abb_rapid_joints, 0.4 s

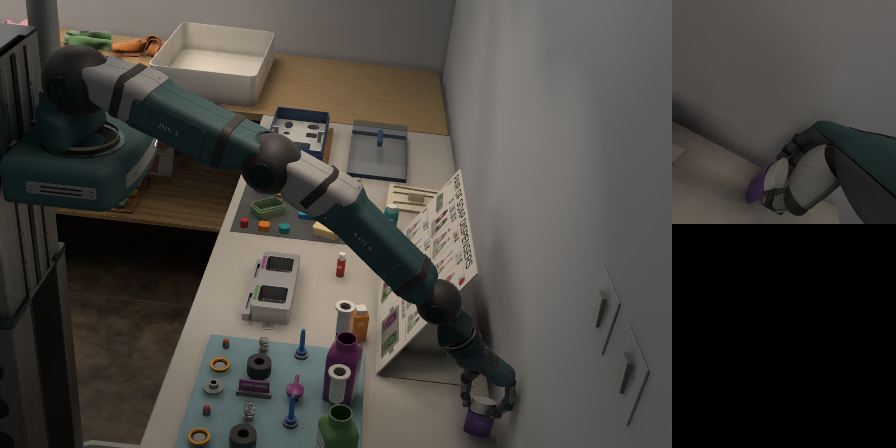R joints 12 97 31 15 3, 797 -136 69, 1 3 -100, 97 -24 0, 34, tips 15 17 125, 21 73 126, 4 58 126. Torso joints 838. Base. Camera 499 -1186 1026, 0 86 -51, 99 6 10
MoveAbsJ [11.8,96.7,31.2,15.2,2.8], vmax, fine, tool0;
g_MoveTo 33.7;
Set_thumb [14.6,17.2,124.6];
Set_index [21.0,73.4,125.8];
Set_middle [3.6,58.4,125.8];
Set_torso [838.4];
Set_base [0.0,0.0,0.0];

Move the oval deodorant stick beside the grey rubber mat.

MoveAbsJ [11.7,94.3,34.5,14.3,2.8], vmax, fine, tool0;
g_MoveTo 15.5;
Set_thumb [15.7,23.7,124.2];
Set_index [21.0,69.4,125.3];
Set_middle [3.9,53.5,125.5];
Set_base [-0.1,0.0,0.0];
